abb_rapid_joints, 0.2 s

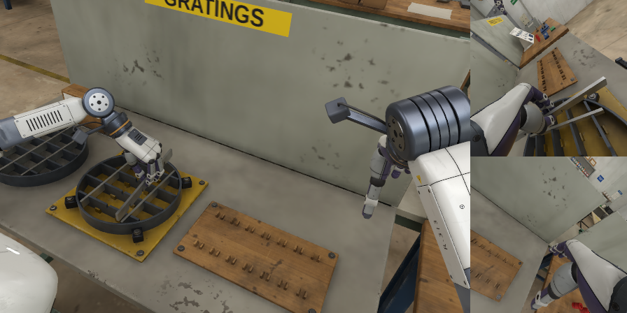R joints 114 52 -71 92 -98 99 -142, 556 -284 336, 0 0 -100, 100 0 0, 96, tips 15 -12 123, 21 106 124, 4 106 125, -13 107 122, -28 104 102. L joints 92 54 -84 86 123 -72 -53, 566 219 106, 1 -7 -100, -14 99 -7, 0, tips 14 -38 124, 24 -53 125, 5 -54 125, -10 -42 56, -22 -41 51. Torso joints 591. Camera 56 -243 734, 71 31 -63, 45 -89 7
T_ROB_R: MoveAbsJ [113.9,51.9,-70.7,92.3,-97.8,99.1,-141.6], vmax, fine, tool0;
T_ROB_R: g_MoveTo 96.0;
T_ROB_R: Set_thumb [14.9,-12.0,123.1];
T_ROB_R: Set_index [21.1,105.6,124.2];
T_ROB_R: Set_middle [3.9,106.3,125.3];
T_ROB_R: Set_ring [-12.6,106.7,121.6];
T_ROB_R: Set_little [-28.1,104.4,102.2];
T_ROB_L: MoveAbsJ [92.2,54.1,-83.9,86.1,122.5,-71.5,-52.6], vmax, fine, tool0;
T_ROB_L: g_MoveTo 0.4;
T_ROB_L: Set_thumb [14.4,-38.0,123.8];
T_ROB_L: Set_index [23.9,-53.3,125.3];
T_ROB_L: Set_middle [5.2,-53.6,125.2];
T_ROB_L: Set_ring [-10.3,-42.0,56.3];
T_ROB_L: Set_little [-21.7,-41.1,51.2];
Set_torso [590.7];

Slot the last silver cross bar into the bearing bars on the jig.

T_ROB_R: MoveAbsJ [113.8,52.0,-70.7,92.4,-97.8,99.1,-141.5], vmax, fine, tool0;
T_ROB_L: MoveAbsJ [90.2,54.6,-82.1,78.0,124.9,-79.1,-64.2], vmax, fine, tool0;
T_ROB_L: g_MoveTo 0.0;
T_ROB_L: Set_thumb [16.8,-59.0,114.9];
T_ROB_L: Set_index [21.1,-42.1,120.9];
T_ROB_L: Set_middle [5.0,-43.1,119.3];
T_ROB_L: Set_ring [-10.5,-42.2,56.2];
T_ROB_L: Set_little [-21.1,-40.7,51.3];
Set_torso [591.6];
